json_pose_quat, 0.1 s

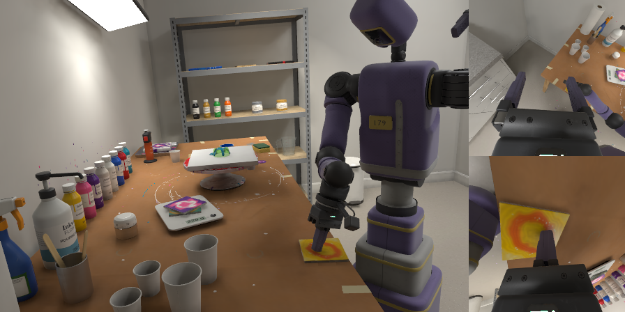R 430 -40 21, 30 -15 -94, 84 -42 34, 0. L 367 235 480, 85 -21 -48, -25 -97 -2, 68. Camera 1080 332 448, -70 -67 -25, -67 74 -8
{"right": {"position": [0.430, -0.040, 0.021], "rotation": [0.147, 0.837, 0.520, 0.090], "gripper": 0.000}, "left": {"position": [0.367, 0.235, 0.480], "rotation": [0.057, 0.854, -0.114, 0.504], "gripper": 0.068}}

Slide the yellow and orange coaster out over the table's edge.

{"right": {"position": [0.427, -0.038, 0.017], "rotation": [0.153, 0.845, 0.505, 0.088]}, "left": {"position": [0.367, 0.235, 0.481], "rotation": [0.057, 0.854, -0.114, 0.505]}}
